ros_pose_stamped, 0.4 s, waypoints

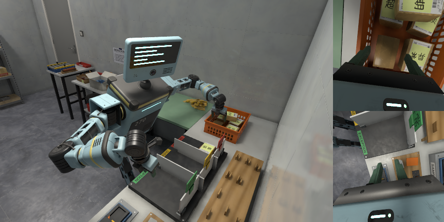R 465 -332 291, -2 34 -94, 100 7 0, 34. L 379 583 121, -2 35 -94, 100 6 0, 95. Base. Camera 852 -727 885, -54 69 -48, 77 64 4
right_pose: {position: {x: 0.4650, y: -0.3319, z: 0.2906}, orientation: {x: -0.673, y: -0.719, z: -0.120, w: 0.127}}
right_gripper: {position: 0.0339}
left_pose: {position: {x: 0.3793, y: 0.5826, z: 0.1206}, orientation: {x: -0.673, y: -0.718, z: -0.122, w: 0.127}}
left_gripper: {position: 0.0953}
base: {forward: 0.0000, left: 0.0000, turn_left: 0.000}

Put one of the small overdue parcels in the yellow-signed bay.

right_pose: {position: {x: 0.4650, y: -0.3320, z: 0.2906}, orientation: {x: -0.673, y: -0.719, z: -0.120, w: 0.127}}
left_pose: {position: {x: 0.3769, y: 0.5832, z: 0.0588}, orientation: {x: -0.669, y: -0.722, z: -0.123, w: 0.129}}
base: {forward: -0.0001, left: -0.0001, turn_left: 0.000}
